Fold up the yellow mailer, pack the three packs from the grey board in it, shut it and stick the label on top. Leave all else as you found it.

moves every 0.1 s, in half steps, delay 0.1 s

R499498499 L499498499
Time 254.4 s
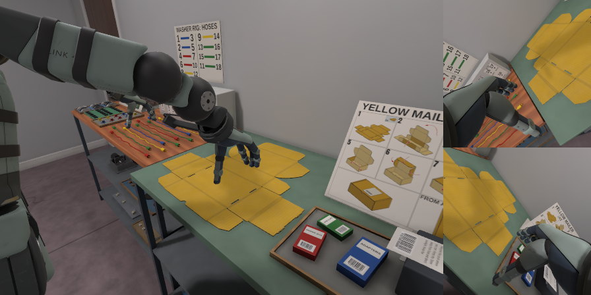C524 R502569369500600500570500571081t513490603i518589604m503590605r489590602e424496330 L424567460500600500430500429081t513510603i518411604m503411605r489410602e383498381

R499494499 L499494499
R499482499e501484501 L499482499e501484501
R499464499e501466501 L499464499e501466501
R499450499e503454500 L499450499e500454503
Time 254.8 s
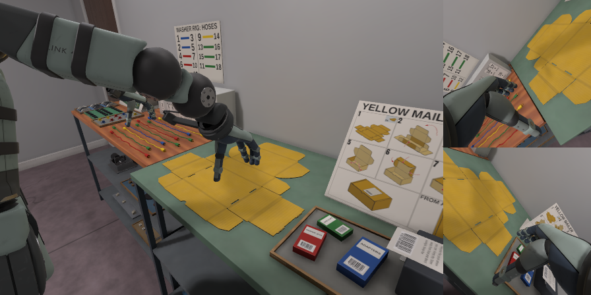C524 R502565369500600500570500571081t513490603i518589604m503590605r489590602e424492330 L425563460500600500430500429081t513510603i518411604m503411605r489410602e383495381

R497446497e501454499 L497446497e499454501
R497448497e501456499 L499448499e500456503
R499454499e501458501 L499454499e500458503
R499456499e503458503 L499458499e501458504
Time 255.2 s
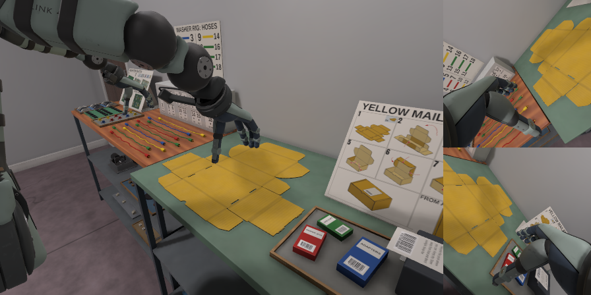C524 R502555369500600500570500571081t513490603i518589604m503590605r489590602e424483330 L425552460500600500430500429081t513510603i518411604m503411605r489410602e383485381

R499458499e503458503 L499458499e503458503
R499462499e506458503 L499462499e504458504
R499474499e507464504 L497474497e507464504
hold
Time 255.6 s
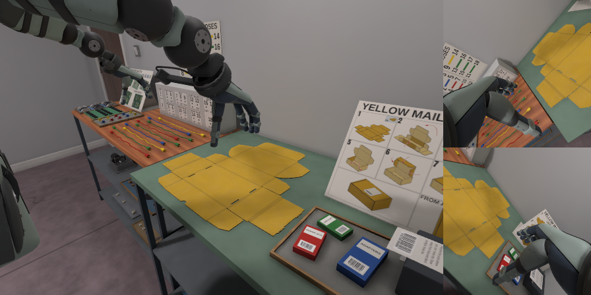C524 R502548369500600500570500571081t513490603i518589604m503590605r489590602e424476330 L425545460500600500430500429081t513510603i518411604m503411605r489410602e383478381

hold
hold
hold
hold
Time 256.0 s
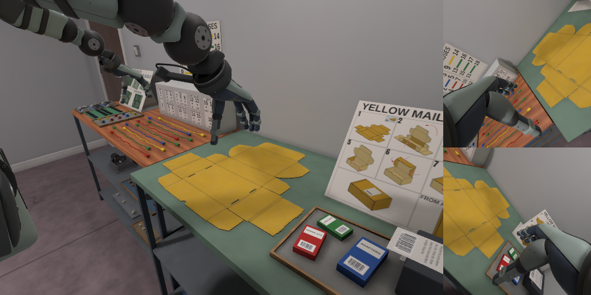C524 R502547369500600500570500571081t513490603i518589604m503590605r489590602e425474330 L425545460500600500430500429081t513510603i518411604m503411605r489410602e383476381

hold
Le481492509
Le466486516
L497498500e461484517
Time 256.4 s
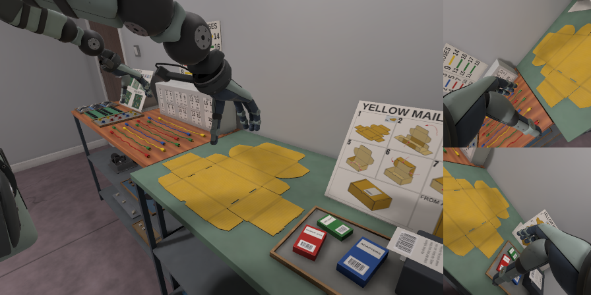C524 R502547369500600500570500571081t513490603i518589604m503590605r489590602e424474330 L425545459500600500430500429081t513510603i518411604m503411605r489410602e382476382

Le476490512
hold
hold
hold
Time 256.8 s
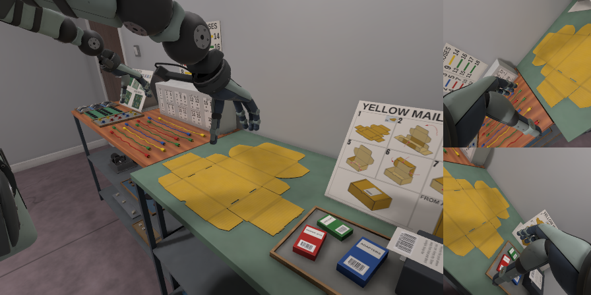C524 R502547369500600500570500571081t513490603i518589604m503590605r489590602e424474330 L424545460500600500430500429081t513510603i518411604m503411605r489410602e376473384

B506501498
B517503493
B531505487
B540506483
